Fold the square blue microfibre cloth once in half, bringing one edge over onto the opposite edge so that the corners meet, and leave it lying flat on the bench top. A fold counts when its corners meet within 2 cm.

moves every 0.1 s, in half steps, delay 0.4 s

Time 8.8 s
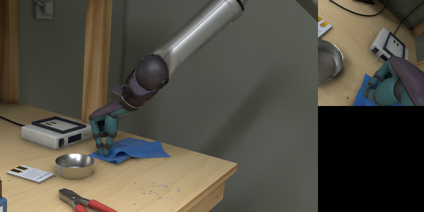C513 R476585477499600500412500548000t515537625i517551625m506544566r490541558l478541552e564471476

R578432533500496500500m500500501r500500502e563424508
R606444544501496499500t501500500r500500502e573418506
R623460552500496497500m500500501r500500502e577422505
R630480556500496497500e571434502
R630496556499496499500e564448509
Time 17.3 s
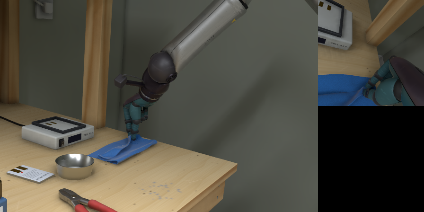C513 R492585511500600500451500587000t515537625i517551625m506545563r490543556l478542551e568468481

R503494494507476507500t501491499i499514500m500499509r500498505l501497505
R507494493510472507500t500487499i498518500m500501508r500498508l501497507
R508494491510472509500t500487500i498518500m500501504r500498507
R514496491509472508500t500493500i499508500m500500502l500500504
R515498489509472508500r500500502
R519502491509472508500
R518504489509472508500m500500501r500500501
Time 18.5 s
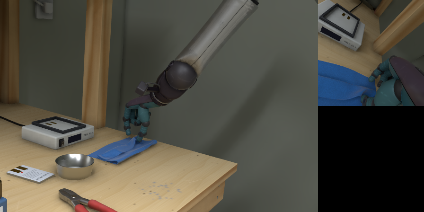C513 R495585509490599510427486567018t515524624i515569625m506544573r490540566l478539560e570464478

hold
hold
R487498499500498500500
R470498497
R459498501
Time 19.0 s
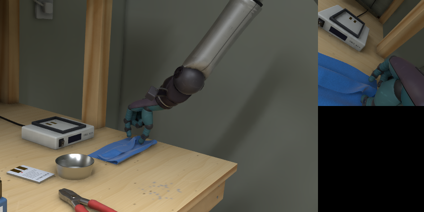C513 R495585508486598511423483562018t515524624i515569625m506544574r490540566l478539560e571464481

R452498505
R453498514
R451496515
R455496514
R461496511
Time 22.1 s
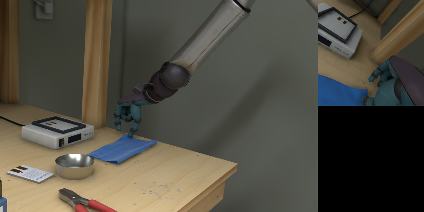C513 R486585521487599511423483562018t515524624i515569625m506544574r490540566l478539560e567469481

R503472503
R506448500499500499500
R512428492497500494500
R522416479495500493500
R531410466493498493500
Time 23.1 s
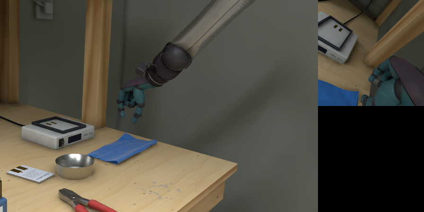C513 R490571517491599507422488561018t515524624i515569625m506544574r490540566l478539560e567461458

R581464422491500489500
R565476440492500490500
R541488464
R522494482498500496500
hold
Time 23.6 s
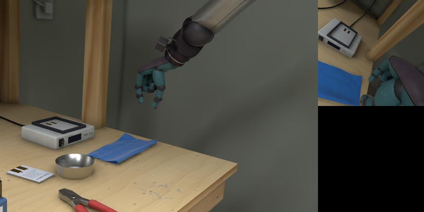C513 R505558502497600502422496562018t515524624i515569625m506544574r490540566l478539560e577452436

hold
hold
hold
R486510512499500499500
R471522523
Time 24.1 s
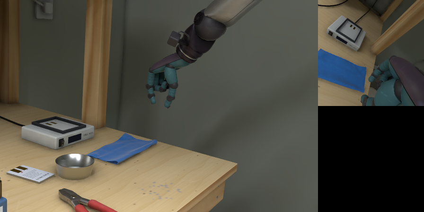C513 R510557497500600500422500562018t515524624i515569625m506544574r490540566l478539560e581450431

R451540537497500497500
R439554547497500494500
R432566549495500493500e418584534
R432576549495500493500e418592537
R439586544494500495500e426594541
R447590538494500495500e436592542
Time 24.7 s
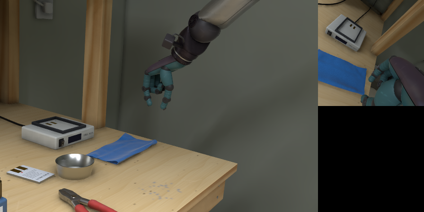C513 R504562501502600499422502562018t515524624i515569625m506544574r490540566l478539560e573456434

R463582529e449578535
R475568518497500497500
R489552509
R496542504
R500532503
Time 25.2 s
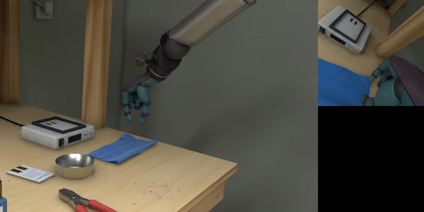C513 R492576509506600496422508562018t515524624i515569625m506544574r490540566l478539560e559474442

R501524501
hold
R503508503
hold
hold
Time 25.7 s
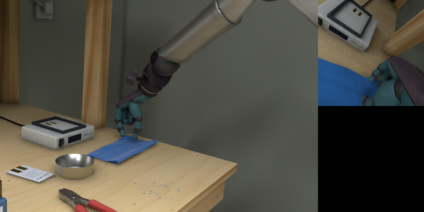C513 R490586510507600495422509562018t515524624i515569625m506544574r490540566l478539560e556479445

hold
R503488500
R503474500
R506452500
R508434497502500504500
R521416489503500506500
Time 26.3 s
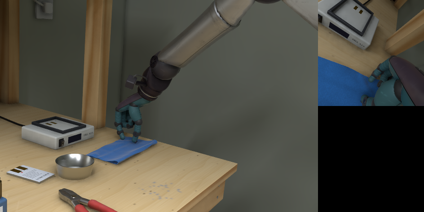C513 R490587511507600495422509562017t515524624i515569625m506544574r490540566l478539560e556480445

R532404480503500506500e545432462
R547402469503500506500e554424455
R559408462504500504500
R573420452504500504500
R579432448504500504500
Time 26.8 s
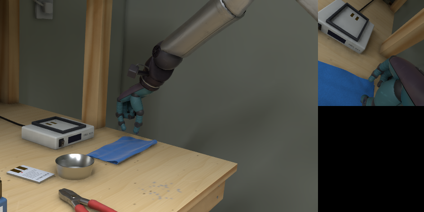C513 R491577510505600496422507562018t515524624i515569625m506544574r490540566l478539560e561471442

R578446452503500506500
R569462457503500506500
R548478471
hold
hold
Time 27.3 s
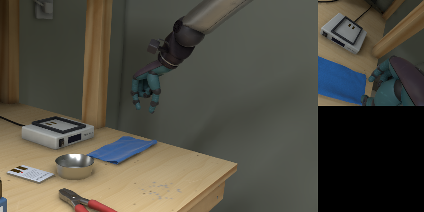C513 R504559501501600499422501562018t515524624i515569625m506544574r490540566l478539560e575455433

hold
hold
hold
hold
hold
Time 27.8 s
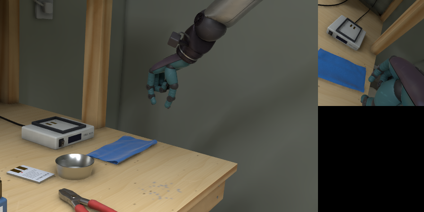C513 R510557497500600500422500562018t515524624i515569625m506544574r490540566l478539560e581450432

hold
hold
hold
hold
hold
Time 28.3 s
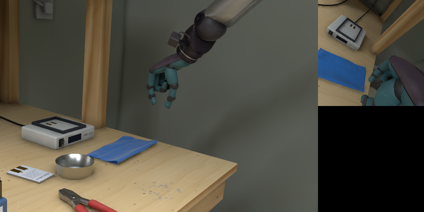C513 R510557497500600500422500562018t515524624i515569625m506544574r490540566l478539560e581450432

hold
hold
hold
hold
hold
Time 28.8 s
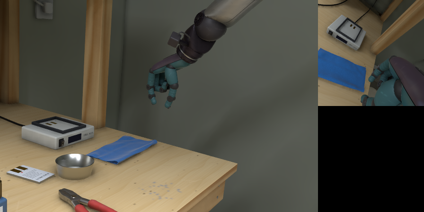C513 R510557497500600500422500562018t515524624i515569625m506544574r490540566l478539560e581450432

done
